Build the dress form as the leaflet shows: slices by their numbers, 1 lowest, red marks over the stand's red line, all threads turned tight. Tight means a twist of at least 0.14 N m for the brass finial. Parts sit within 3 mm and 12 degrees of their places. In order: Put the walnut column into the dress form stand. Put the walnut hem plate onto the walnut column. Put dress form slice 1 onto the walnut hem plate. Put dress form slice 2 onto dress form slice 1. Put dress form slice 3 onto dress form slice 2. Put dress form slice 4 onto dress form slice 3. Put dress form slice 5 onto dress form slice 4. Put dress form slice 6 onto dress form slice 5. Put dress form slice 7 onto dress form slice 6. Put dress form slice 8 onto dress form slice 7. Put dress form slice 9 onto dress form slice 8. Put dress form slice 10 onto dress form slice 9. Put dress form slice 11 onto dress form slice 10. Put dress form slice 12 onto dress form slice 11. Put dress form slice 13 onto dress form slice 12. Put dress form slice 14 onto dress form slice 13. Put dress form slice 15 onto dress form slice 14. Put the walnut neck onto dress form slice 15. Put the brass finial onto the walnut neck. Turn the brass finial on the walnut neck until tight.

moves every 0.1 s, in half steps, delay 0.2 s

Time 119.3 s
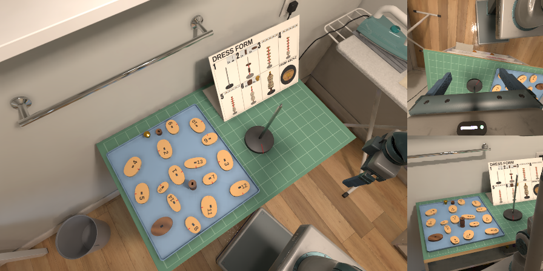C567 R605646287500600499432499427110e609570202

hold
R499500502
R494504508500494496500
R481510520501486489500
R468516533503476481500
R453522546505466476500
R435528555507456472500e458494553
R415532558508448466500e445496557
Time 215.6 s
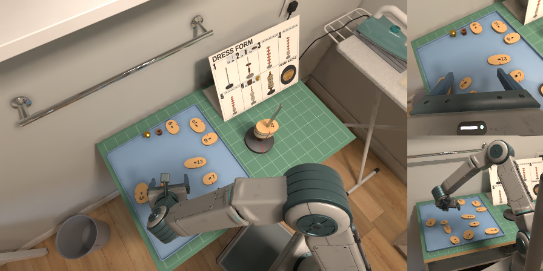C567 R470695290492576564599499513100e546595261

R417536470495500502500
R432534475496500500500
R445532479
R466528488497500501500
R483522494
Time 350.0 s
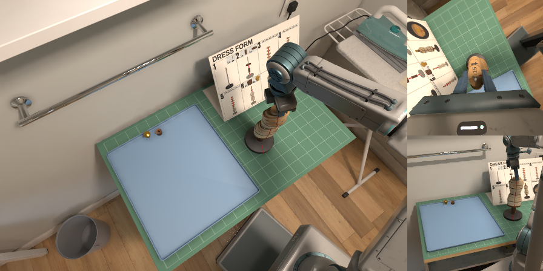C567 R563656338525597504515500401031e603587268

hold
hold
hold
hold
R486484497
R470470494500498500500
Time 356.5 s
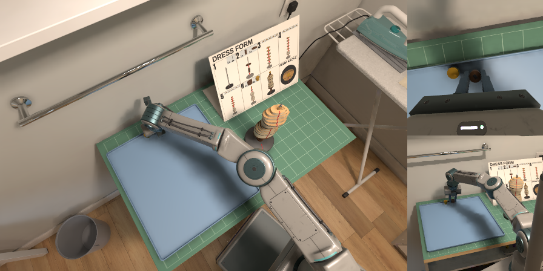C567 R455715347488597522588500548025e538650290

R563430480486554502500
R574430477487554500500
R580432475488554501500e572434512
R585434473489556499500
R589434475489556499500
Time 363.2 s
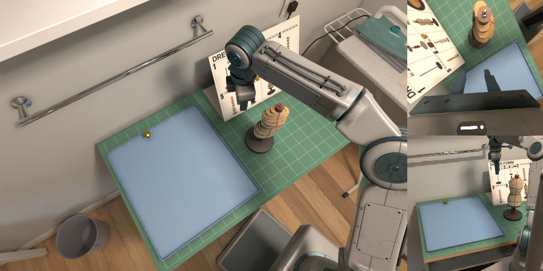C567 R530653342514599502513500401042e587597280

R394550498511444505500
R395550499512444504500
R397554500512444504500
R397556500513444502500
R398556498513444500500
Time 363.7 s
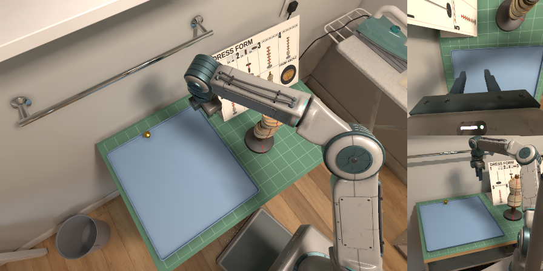C567 R501666342505599516562510422042e575606286

R398558498514446498500
R400560499517446497500e436552508
R402560500518446496500e436554504
R403562498519446494500e434554498
R405564497520446492500e434558494
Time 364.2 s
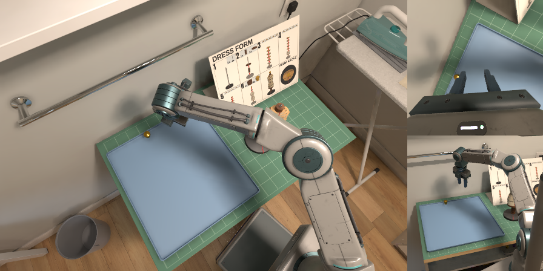C567 R474682342495596528592515464042e558618289

R409564499520446492500
R421560501520450492500
R433554500521456490500
R451548500520462492500
R464542500515468492500
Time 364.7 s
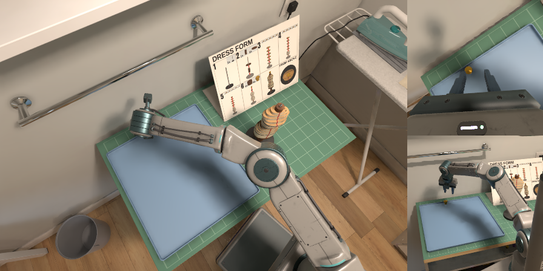C567 R450698341487591539599508514042e540634287

R481528502512478495500
R490516502508486497500
R497508501
R501504503500498500500
R502500501
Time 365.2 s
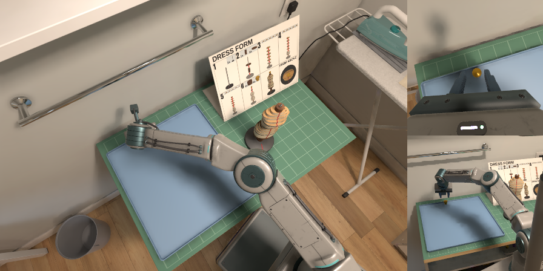C567 R443706341482587545593500536042e534640285

hold
hold
R500508504
R499518506500502500500
R498526508
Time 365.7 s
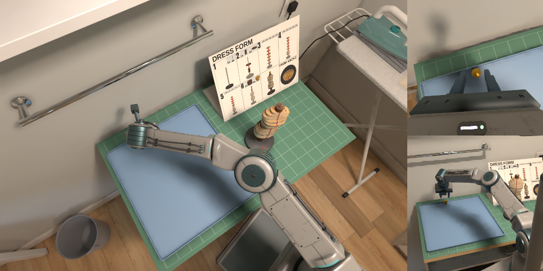C567 R443706341482588545593500537042e535640285

R498530508
R501530507
R503530504500502500500
R500522500
R500516500
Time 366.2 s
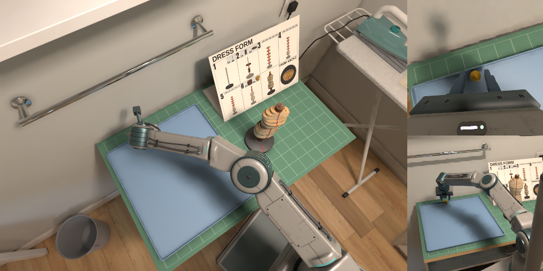C567 R443714343483588545593500536042e533644285

R500508500
hold
hold
R500500500500500500460
R500500500500500500460
R500500500500500500460
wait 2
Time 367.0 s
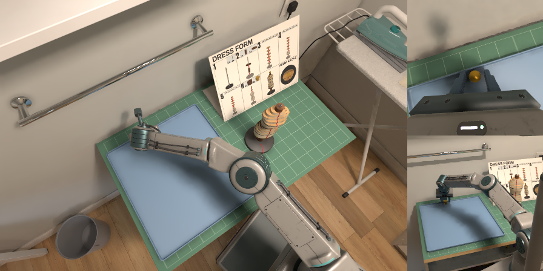C567 R443717344483588545594500535042e532646285

R500500500500500500473
hold
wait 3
R500482500
R504464500500502500500e510484503
R521450499500512500500
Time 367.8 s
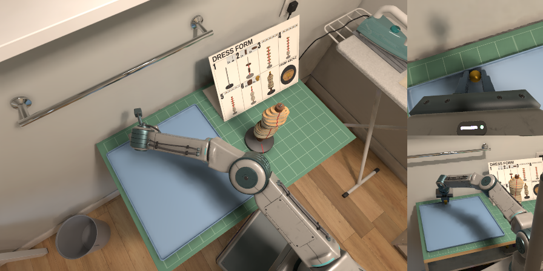C567 R443716344483588545594500535026e532646285

R540452500498522499500
R566464502498532499500
R585482500496538498500
R589498500498538499500
R580506500500536500500e540470513
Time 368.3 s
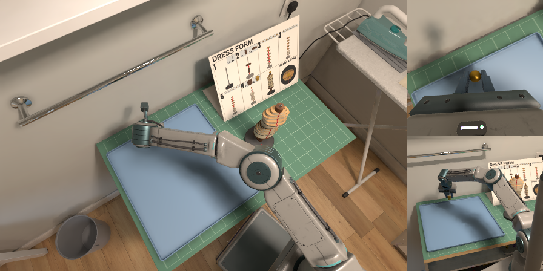C567 R453706344492588547599500517026e538637286

R567514500501532498500
R552518499501526498500
R532524498501518498500
R516528499500512500500
R504530500500506500500
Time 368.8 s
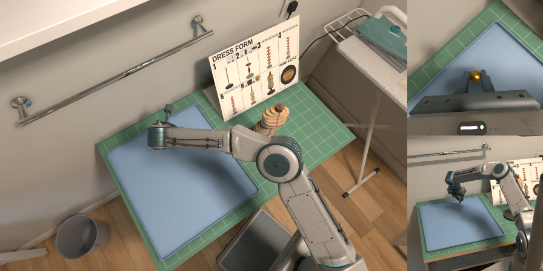C567 R472709344505588548599500488026e547629289

R503526499
R500518500
R498512499
R498508499
R500506500
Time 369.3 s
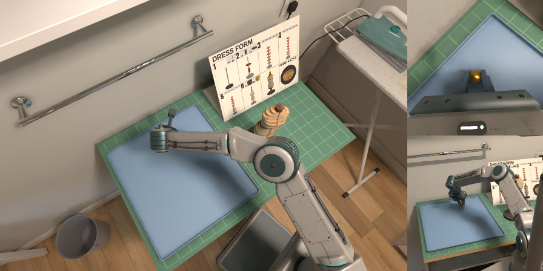C567 R473715344507587548599500485026e546632290

hold
hold
R500500500500500500513
hold
hold
hold
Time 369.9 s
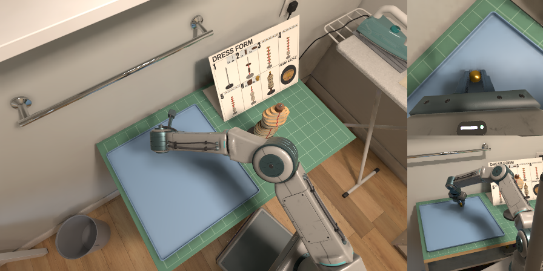C567 R473717343507587548599500485038e546633290

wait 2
R500484500
R500466500498500499500
R501460498487500503500
R501464498475500505500e521504512
R503474499464500505500e516522517
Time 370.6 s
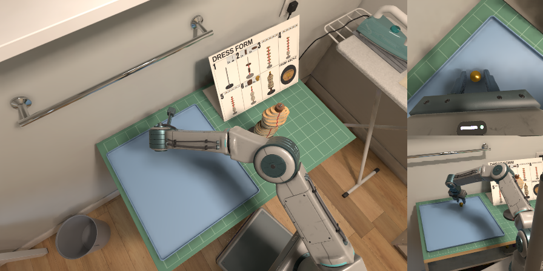C567 R473712343507588547599500485039e546631289

R501482498459500506500e507534517
R499490497461500507500
R500494500466500505500
R500496500471500504500
R499500497479500503500
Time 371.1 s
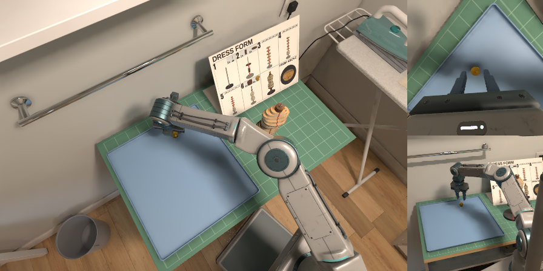C567 R473706343502599513599500485039e548638293

R501502498486500502500
R501500498492500503500
hold
R500500500
hold
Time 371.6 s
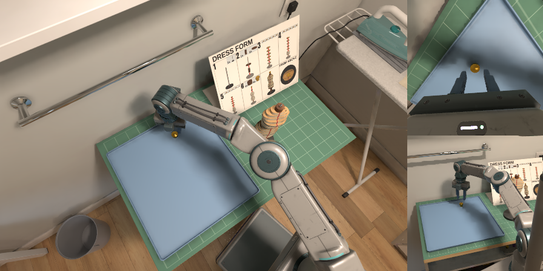C567 R473706342500600500599500485039e545643293

hold
R500510500
R500520500498500499500
R500530500
R499536497500502500500
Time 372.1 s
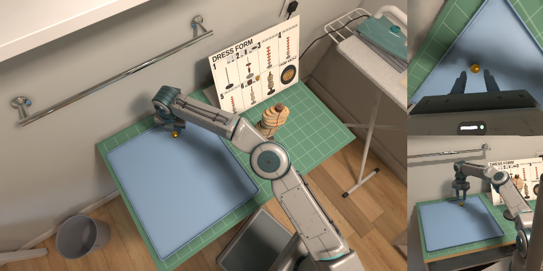C567 R473708342500600500599500485039e545643293

R499538497
R500534500
R500526500
R500518500
R500510500
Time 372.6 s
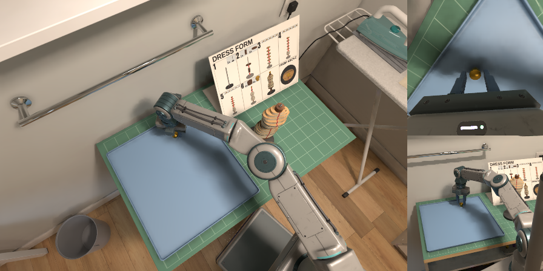C567 R472717342500600500599500484039e545647294

hold
hold
hold
R500498500500500500461
hold
hold
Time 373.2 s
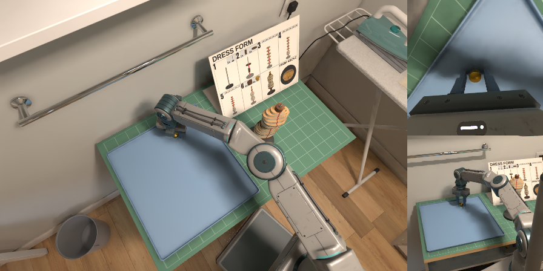C567 R472719342500600500599500484039e545649294

R500500500
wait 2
R500478500
R503454499
R516430499
R532416498500498500500e540448509
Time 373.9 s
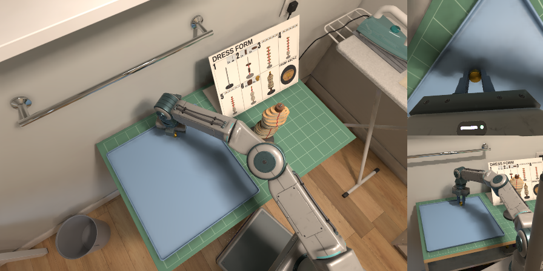C567 R472716342500600500599500484026e545648294

R553404497e564436512
R570402495e577426512
R580404493498498499500e585424504
R584408493e587428496
R587410492500498500500e587432492
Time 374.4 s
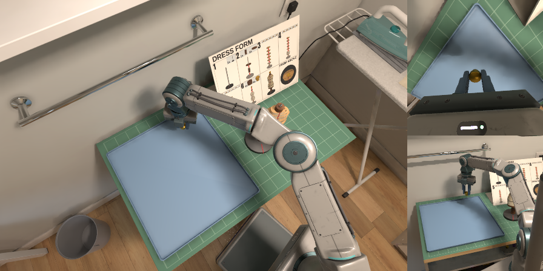C567 R485693341500600500599500485026e558632296

R589410491500498500500
R593414493498498499500
R592416495498498499500
R595418494
R597418495500498500500
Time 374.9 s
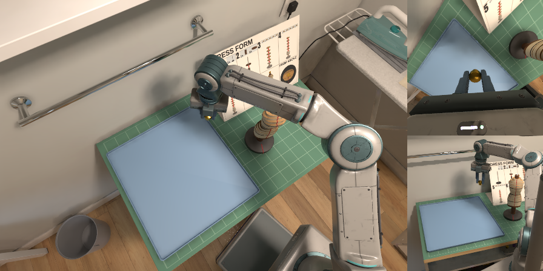C567 R509669339500600500599500486026e581614293

R599422494e574460468
R597426495498496499500
R592434495
R585442495
R575454497500498500500
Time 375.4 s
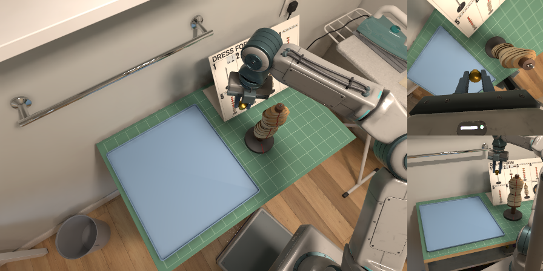C567 R537647337500600500599500489026e604600282

R564468498
R545482500
R529490501
R513496500
hold
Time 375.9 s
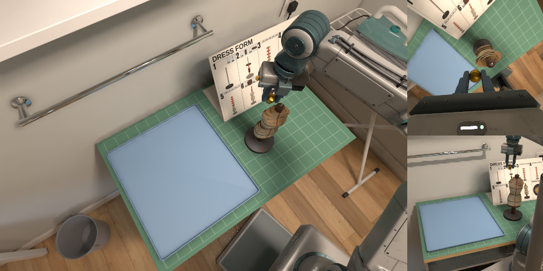C567 R551640337500600500599500490026e612596276

hold
hold
R511500501
R521500502
R532502503
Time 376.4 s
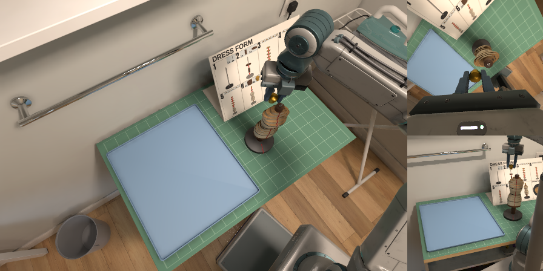C567 R552639337500600500599499490026e613596276

R538506501
R535512502500502500500
R526518502
R513518502e518508500
R504518500e512510504
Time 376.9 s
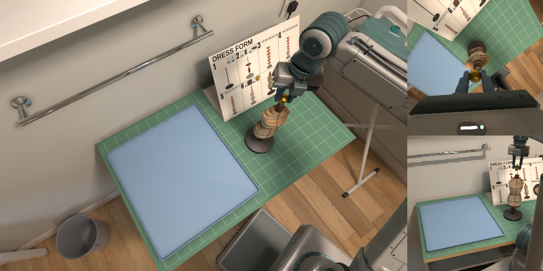C567 R561641337500600500599500489026e618595273

R500516500
R500514500
R500508500
hold
hold
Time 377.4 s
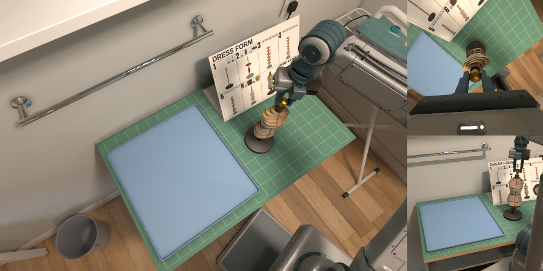C567 R562646338501600500599499489026e621597274

R498502499
R500504500500504500500
R500504500500524500500
R500502500500548500500
R500502500500578500500
R500502500500602500500e479474479
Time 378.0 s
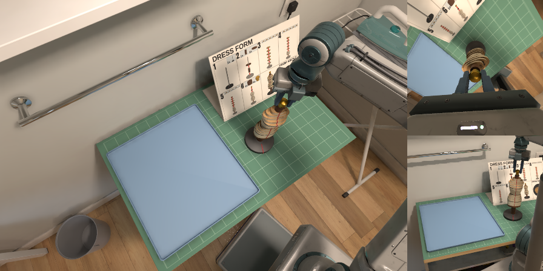C567 R562647337500600499598500482026e621596273

R500502500499612502500
R497502501497614501500
R497502501497616501500
R497502501498614499500e472476479
R497504501498614499500
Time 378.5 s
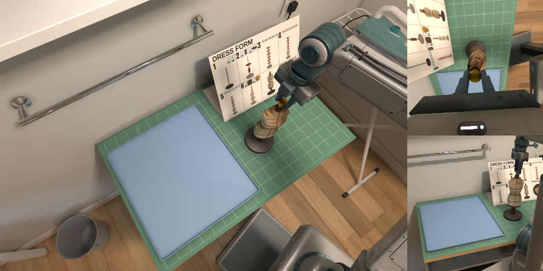C567 R562647337500600500546500411026e615589267

R499504502497614501500
R497504501497614501500e471486486
R497504501497614501500
R497504501497616501500
R497504501497616501500e478490491
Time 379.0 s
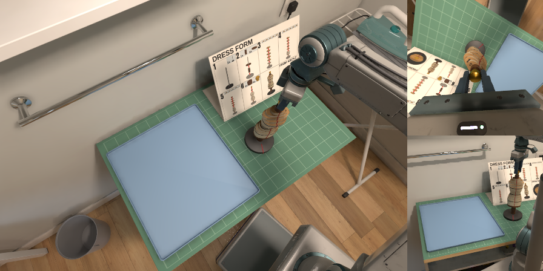C567 R562647337500600500445500416026e607583262

R496504503497614501500
R496504503497614501500
R496504503499614502500
R497504501499614502500e483496494
R496504503498614504500
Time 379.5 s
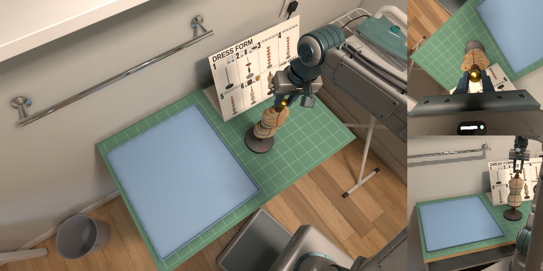C567 R562647337501600500400501508026e599580259

R498504504498614504500
R498506504499614502500
R498506504499616502500
R498506504499616502500e487498496
R496506503499614502500
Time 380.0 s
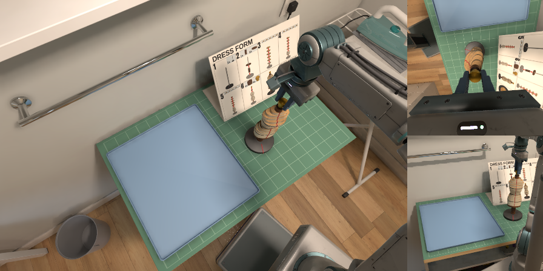C567 R562647337500600500459500591026e594579256

R496506503499614502500
R497506501497612501500
R497506501497596501500
R497506501497574501500e495500502
R497506501500540500500
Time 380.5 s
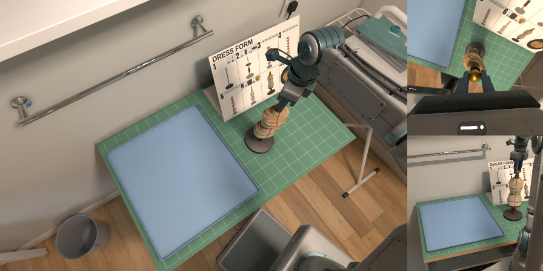C567 R562647337500600500559500580026e589578255

R497506501500514500500
hold
hold
R497506501499498502513
hold
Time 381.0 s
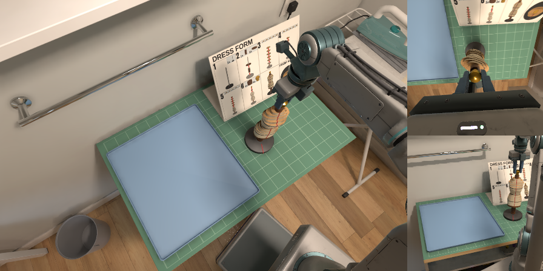C567 R562647337500600501584499554026e588578254

hold
hold
R500500500500496500500
R500500500501486498500
R500500500501468498500
